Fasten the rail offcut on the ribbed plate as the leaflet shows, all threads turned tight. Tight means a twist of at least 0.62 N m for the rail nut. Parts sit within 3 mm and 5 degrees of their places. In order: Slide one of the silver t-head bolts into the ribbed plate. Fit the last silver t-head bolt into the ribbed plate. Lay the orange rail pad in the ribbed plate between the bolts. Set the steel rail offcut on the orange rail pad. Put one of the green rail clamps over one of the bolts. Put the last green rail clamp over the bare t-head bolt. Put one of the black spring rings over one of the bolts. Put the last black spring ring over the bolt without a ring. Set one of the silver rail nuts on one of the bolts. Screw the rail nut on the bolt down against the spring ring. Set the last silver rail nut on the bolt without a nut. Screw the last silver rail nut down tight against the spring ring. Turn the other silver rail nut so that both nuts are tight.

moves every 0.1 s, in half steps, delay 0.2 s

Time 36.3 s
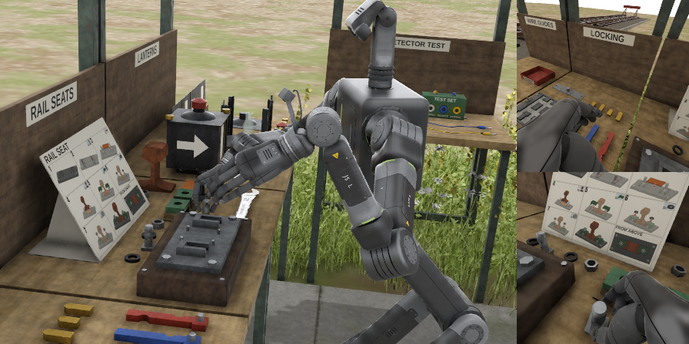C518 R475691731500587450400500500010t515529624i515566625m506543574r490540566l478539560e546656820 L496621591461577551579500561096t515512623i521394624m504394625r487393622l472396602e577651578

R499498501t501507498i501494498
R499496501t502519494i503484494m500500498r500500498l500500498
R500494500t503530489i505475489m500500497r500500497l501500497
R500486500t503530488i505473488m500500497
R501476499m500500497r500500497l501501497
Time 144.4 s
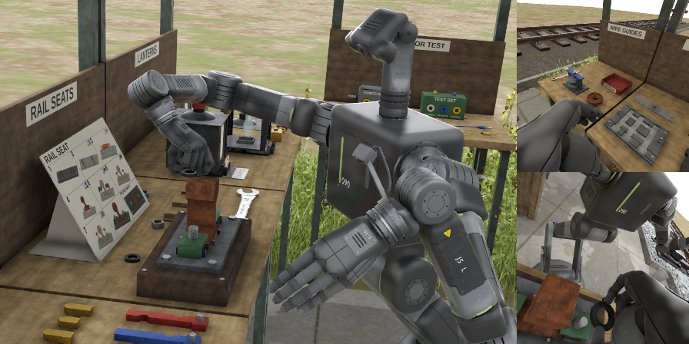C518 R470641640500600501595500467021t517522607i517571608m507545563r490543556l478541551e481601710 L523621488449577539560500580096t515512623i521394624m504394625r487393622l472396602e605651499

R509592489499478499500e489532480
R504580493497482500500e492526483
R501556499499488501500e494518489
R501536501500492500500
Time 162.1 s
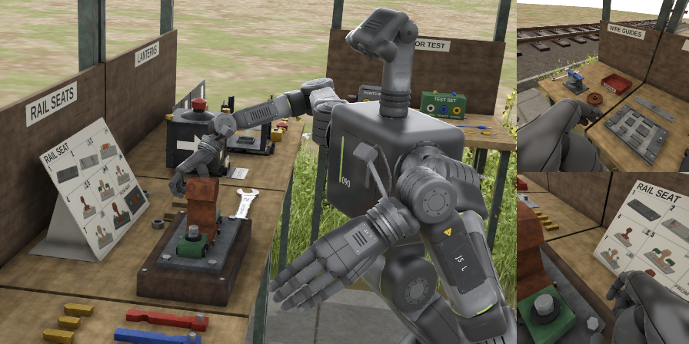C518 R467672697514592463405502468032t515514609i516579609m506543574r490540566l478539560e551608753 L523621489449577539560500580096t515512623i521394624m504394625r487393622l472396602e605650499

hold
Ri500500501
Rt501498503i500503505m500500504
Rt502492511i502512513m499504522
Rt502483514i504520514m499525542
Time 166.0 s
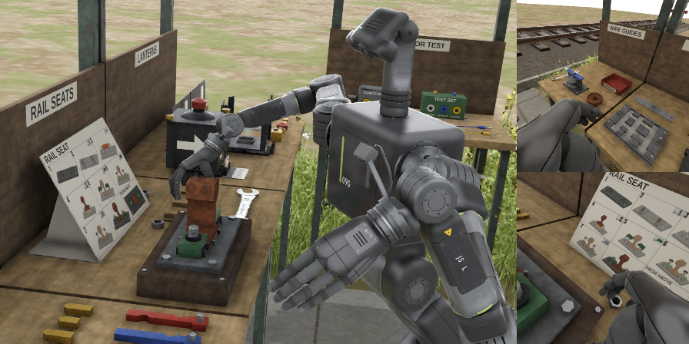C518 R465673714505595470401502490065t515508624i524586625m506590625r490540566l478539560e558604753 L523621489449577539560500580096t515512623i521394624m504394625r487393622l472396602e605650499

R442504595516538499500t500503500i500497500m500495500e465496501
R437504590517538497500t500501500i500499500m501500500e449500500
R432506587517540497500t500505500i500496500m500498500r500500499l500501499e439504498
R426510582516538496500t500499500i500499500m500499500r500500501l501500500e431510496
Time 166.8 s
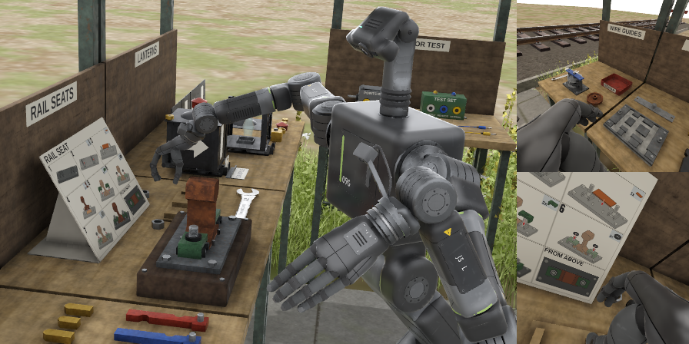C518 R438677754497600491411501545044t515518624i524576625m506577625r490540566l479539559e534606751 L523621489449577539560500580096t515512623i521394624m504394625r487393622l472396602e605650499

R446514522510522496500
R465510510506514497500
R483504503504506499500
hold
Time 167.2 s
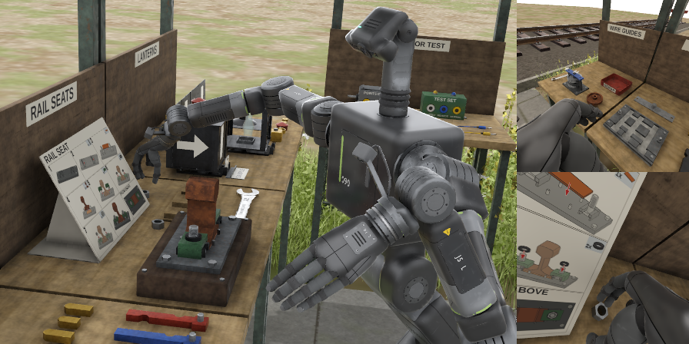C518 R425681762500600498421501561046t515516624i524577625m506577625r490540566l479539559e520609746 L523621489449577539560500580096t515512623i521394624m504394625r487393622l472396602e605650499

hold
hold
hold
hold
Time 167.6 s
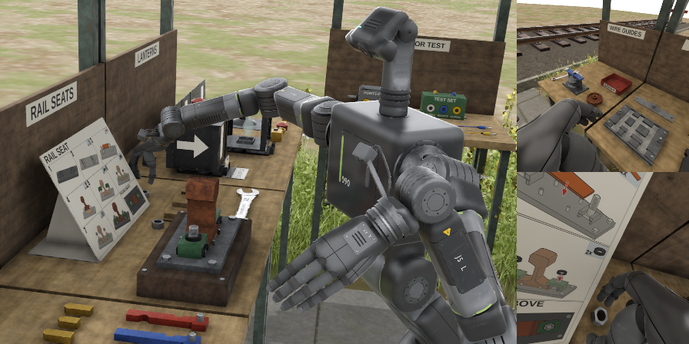C518 R424681762500600500422500563046t515516624i524577625m506577625r490540566l479539559e519609746 L523621489449577539560500580096t515512623i521394624m504394625r487393622l472396602e605650499

hold
R500498497
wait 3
R499504507
R497510517
R497522528
R494532540
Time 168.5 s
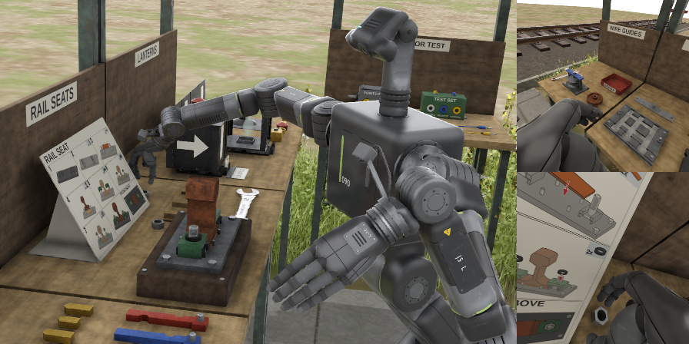C518 R424682763500600500422500562046t515516624i524577625m506577625r490540566l479539559e518609745 L523621489449577539560500580096t515512623i521394624m504394625r487393622l472396602e605650499

R494538540
R496540535
R497538523
R499534510t500503500i500497500m500497500
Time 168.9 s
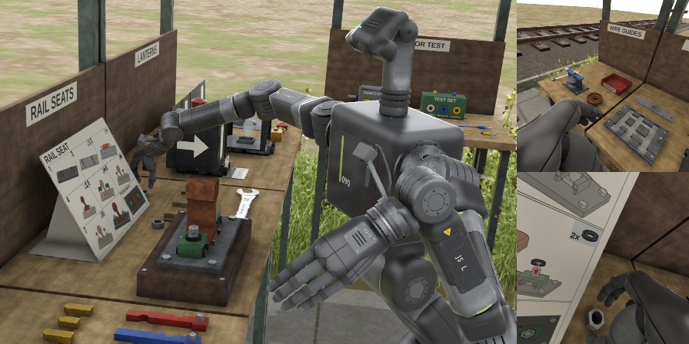C518 R423689771500600499422501562046t515516624i524577625m506577625r490540566l479539559e513611743 L523621489449577539560500580096t515512623i521394624m504394625r487393622l472396602e605650499

R500524500t500505500i500495500m500495500
R500514500t500505500
Rt500505500i500495500m500495500
Rt500504500i500495500m500495500
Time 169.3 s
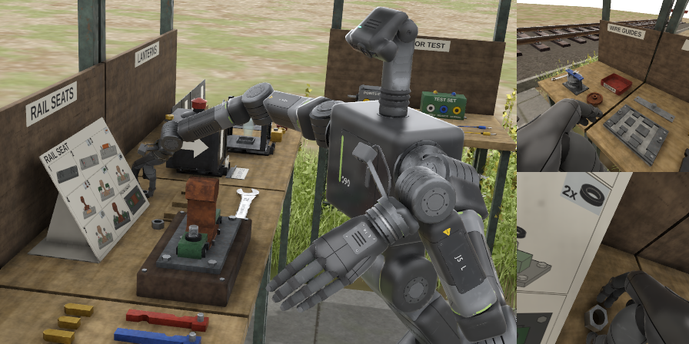C518 R423696773500600500422500562039t515519624i524574625m506574625r490540566l479539559e510614741 L523621489449577539560500580096t515512623i521394624m504394625r487393622l472396602e605650499

R501498499t500504500i500495500m500495500
Rt500504500i500495500m500495500
Rt500499500i500495500m500499500
Rt500507499i500497499m500497499r500500499 L500500497
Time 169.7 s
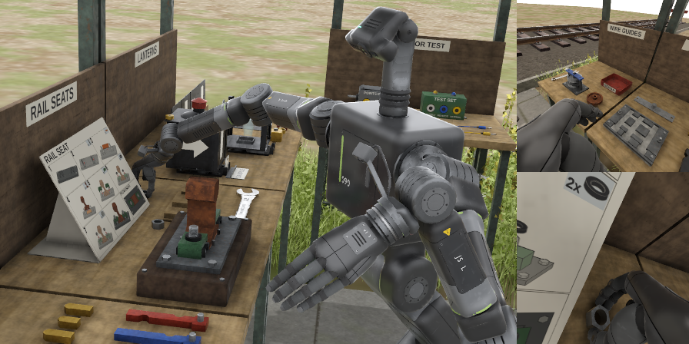C518 R422697773500600500422500562030t515523625i524568625m506569625r490540566l479539559e510614741 L523621489449577539560500580096t515512623i521394624m504394625r487393622l472396602e605650499

Rt501515496i499495498m500494497r500500497l500500498
Rt502522494i499493498m500492497
Ri499492498r500500497l500500497
R500494497i499490498m499490497r500500497
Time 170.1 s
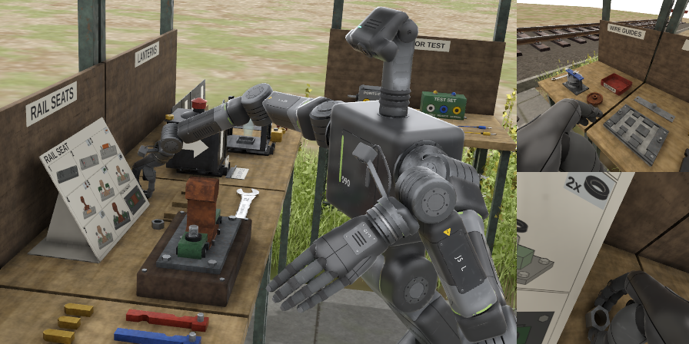C518 R423697773500600500422500562028t515524624i524567625m506567625r490540565l479539559e510614741 L523621489449577539560500580096t515512623i521394624m504394625r487393622l472396602e605650499

R500492497r500500497l501500498
R499484499r500500497l501501498
R500476497
R501462493500498500500r500500497l500500498
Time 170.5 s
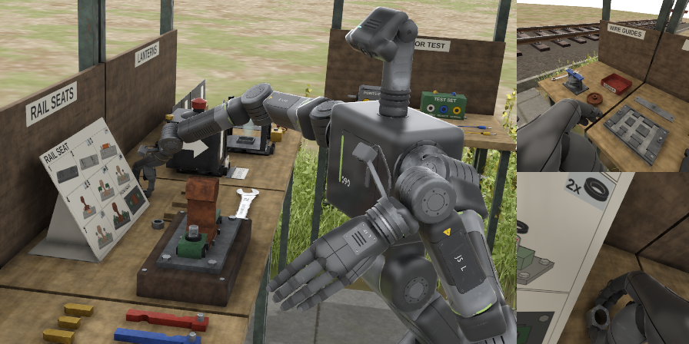C518 R423696773500600500422500563027t515525624i524567626m506567625r490540561l479539556e511613741 L523621489449577539560500580096t515512623i521394624m504394625r487393622l472396602e605650499

R503450486500494500500
R507436476500490500500r500501497l500500498
R511428463500488500500
R517424446500484500500
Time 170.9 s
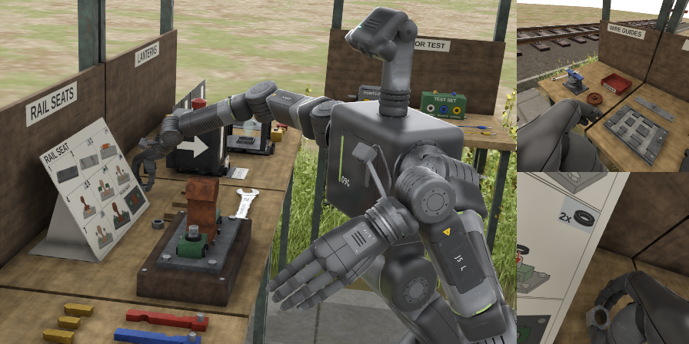C518 R423688771500600500420500560027t515525624i524567626m506567625r490540558l479540553e516610744 L523621489449577539560500580096t515512623i521394624m504394625r487393622l472396602e605650499

R520430432500482500500r499501499l500501499
R521446422500480500500
R521466419499480499500e534500514
R520486424499482499500i499490497r500502499l500501499
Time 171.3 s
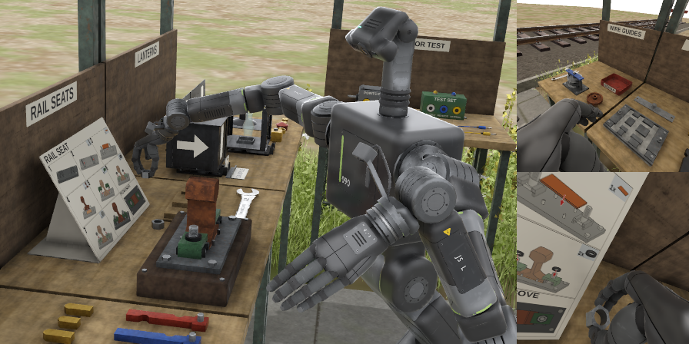C518 R427673760500600500414500551027t515525624i524567626m506567625r490541557l479540552e526606749 L523621489449577539560500580096t515512623i521394624m504394625r487393622l472396602e605650499

R519500434500486500500
R514512452500490500500
R509512469499494499500
R504506484
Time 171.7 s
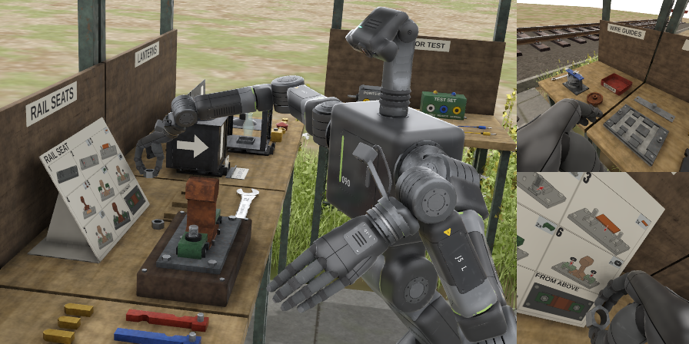C518 R431671745500600501408500540027t515525624i524567625m506567625r490543556l478542551e530607750 L523621489449577539560500580096t515512623i521394624m504394625r487393622l472396602e605650499

hold
hold
R499498499
B500501499
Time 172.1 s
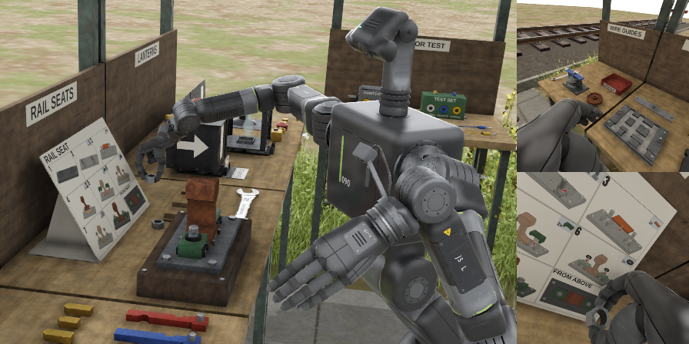C518 R432672742500600500408501538027t515525624i524567625m506567625r490543556l478542551e530607750 L523621489449577539560500580096t515512623i521394624m504394625r487393622l472396602e605650499

B501508492
B502522478
B504537462
B507549451
B508555446
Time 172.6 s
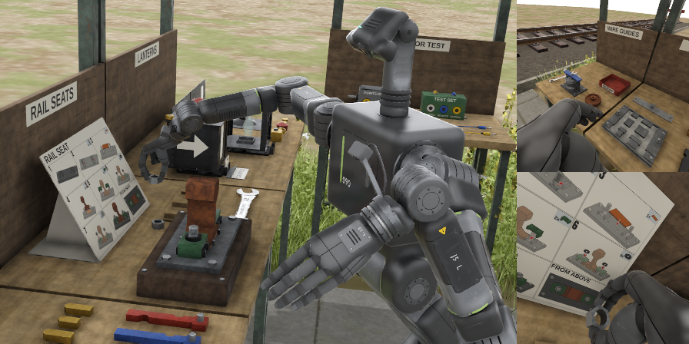C518 R436674744501600499409501541027t515525624i524567625m506567625r490543556l478542551e535607747 L520620488450577539562500578096t515512623i521394624m504394625r487393622l472396602e602651494

B507554446
B506548451
B505539460
B503524475
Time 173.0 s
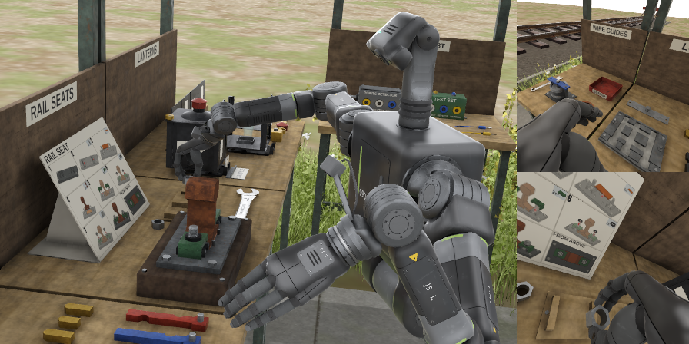C518 R466671740500600500417500556027t515525624i524567625m506567625r490543556l478542551e566607726 L504622473458576549575499566096t515512623i521394624m504394625r487393622l472396602e583650465

B502509490
hold
hold
hold
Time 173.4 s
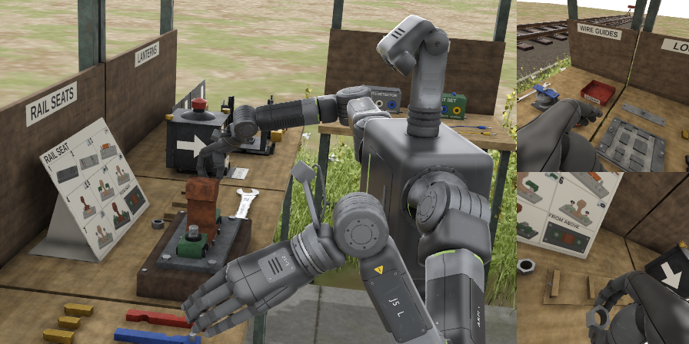C518 R476672739500600500421500561027t515525624i524567625m506567625r490543556l478542551e572607721 L497622470461577551579500561096t515512623i521394624m504394625r487393622l472396602e578650459

hold
hold
hold
hold
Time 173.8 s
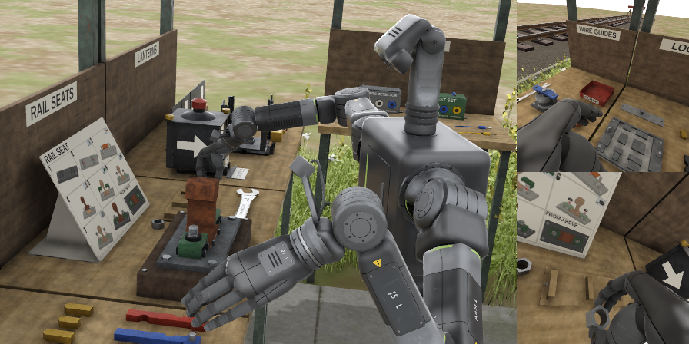C518 R476673740500600499421501561027t515525624i524567625m506567625r490543556l478542551e572607721 L497621472461577551579500561096t515512623i521394624m504394625r487393622l472396602e578650459

hold
R499496490500496500500
R500490475500490500500
R502482456500484500500
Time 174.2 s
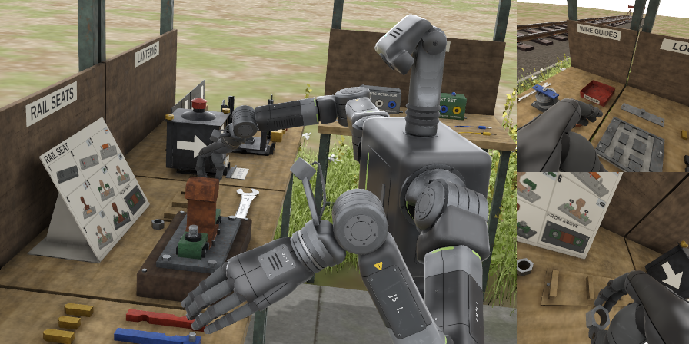C518 R476672740500600500421501561027t515525624i524567625m506567625r490543556l478542551e572607721 L497621471461577551579500561096t515512623i521394624m504394625r487393622l472396602e578650459

R503476441500478500500
R502468425500470500500
R500464412500466500500
R502462405500464500500
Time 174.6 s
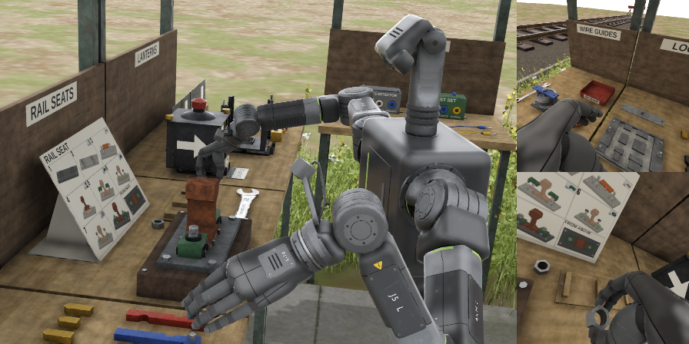C518 R477669729500600500413500550027t515525624i524567625m506567625r490543556l478542551e576606721 L497621471461577551579500561096t515512623i521394624m504394625r487393622l472396602e578650459

R503462404500464500500
R502464402500468500500
R502470402500474500500e493508501
R502482402499480499500
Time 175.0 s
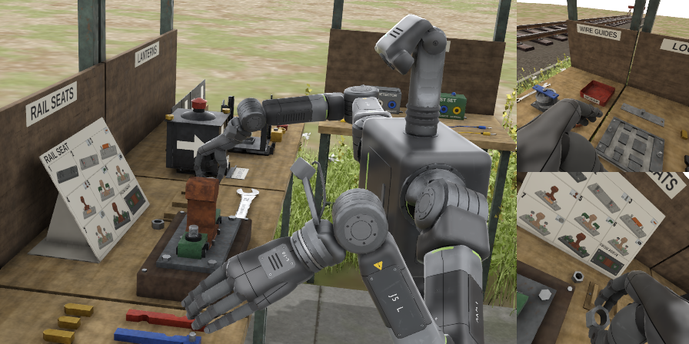C518 R477661710500600500403500526027t515525624i524567625m506567625r490543556l478542551e577605721 L497621471461577551579500561096t515512623i521394624m504394625r487393622l472396602e578650459

R500492404499488499500
R500502418
R500508429500498500500
R500508452
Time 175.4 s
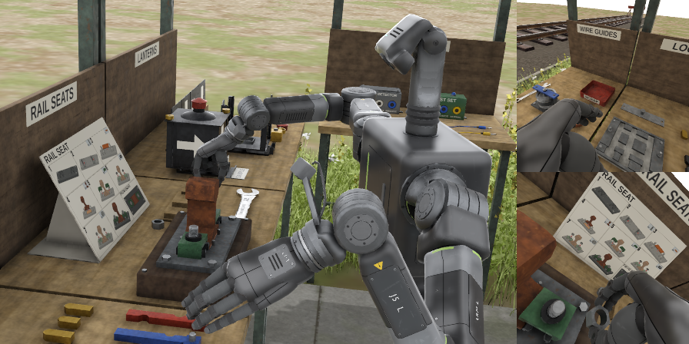C518 R478658689500600500401500513027t515525624i524567625m506567625r490543556l478542551e572606721 L497621471461577551579500561096t515512623i521394624m504394625r487393622l472396602e578650459

R500508469
hold
hold
hold
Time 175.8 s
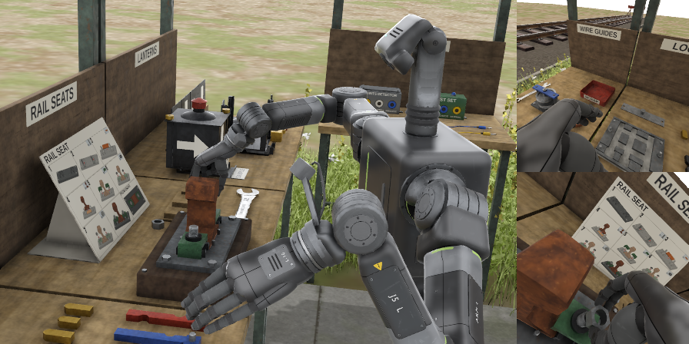C518 R478660680500600500401500513027t515525624i524567625m506567625r490543556l478542551e568607721 L497621471461577551579500561096t515512623i521394624m504394625r487393622l472396602e578650459

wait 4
R499500499
R499502499499500499500
R497504497497500500500
R494506497
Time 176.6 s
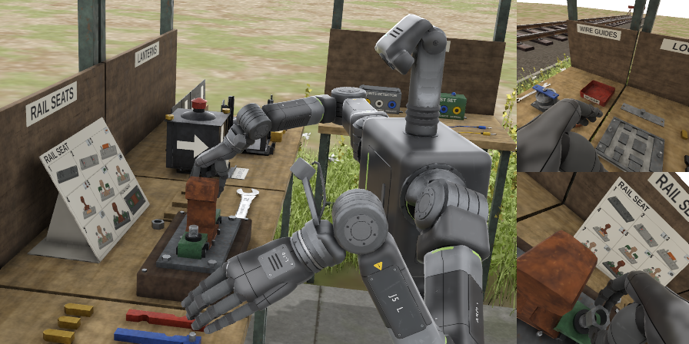C518 R478660680500600500401500513027t515525624i524567625m506567625r490543556l478542551e568607721 L497621471461577551579500561096t515512623i521394624m504394625r487393622l472396602e578650459

R496514499
R499520499
R499520499i498489497m500490496
R499518499
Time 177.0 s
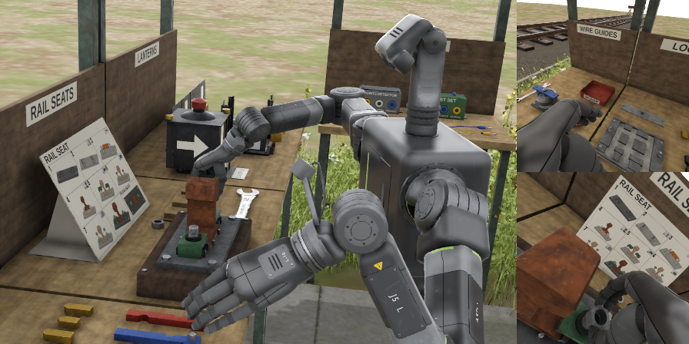C518 R478663679500600499401500513027t515525624i524567625m506567625r490543556l478542551e568607721 L497621471461577551579500561096t515512623i521394624m504394625r487393622l472396602e578650459

R500512500
R499506501
R499502501
hold
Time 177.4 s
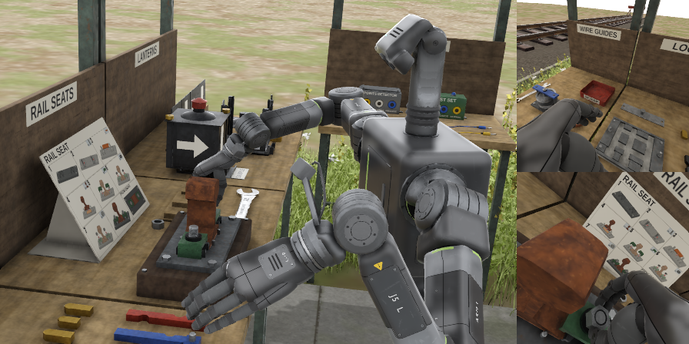C518 R478666679500600499401500513027t515525624i523566625m506567625r490543556l478542551e567607721 L497621471461577551579500561096t515512623i521394624m504394625r487393622l472396602e578650459

hold
Rt500510498i499495499m500496499
Rt500501500i500500501m500499500
Rt500499500i500501500m500501500
R499504501t500499500i500502500m500502500
Rt500498500m500502500
Rt500498500i500503500m500503500
R499498499t500492500i500508500m500508500r500498504l500499503
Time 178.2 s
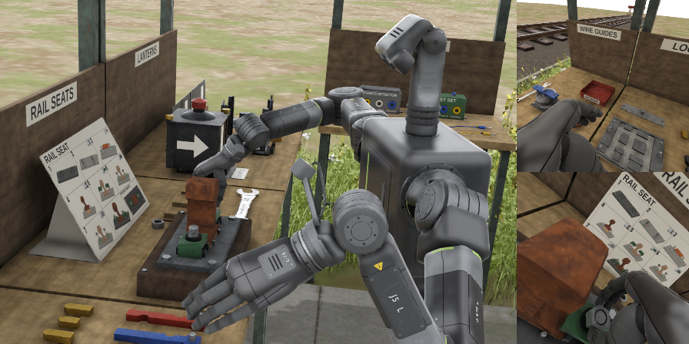C518 R478666679500600499401500513032t515522624i523569626m506569625r490543556l478542551e567607721 L497621471461577551579500561096t515512623i521394624m504394625r487393622l472396602e578650459

Rt500494500
Rt500496500r500498507l501498506
Rm500502500l500499503
Rr500499504
